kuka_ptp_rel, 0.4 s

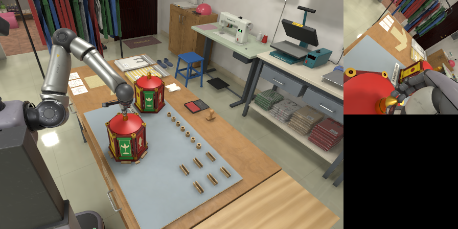R joints 141 13 -97 134 -99 82 37, 166 -429 263, 1 -1 -100, 99 -10 1, 12, tips 12 25 105, 20 48 105, 5 51 105, -8 35 52. Torso joints 833. Base. Camera -678 -356 931, 73 -27 -63, -31 -95 5

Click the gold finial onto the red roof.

PTP_REL {A1 -0.03, A2 0.67, A3 0.50, A4 -0.16, A5 0.48, A6 -0.35, A7 -0.46}
GRIP(0.0)
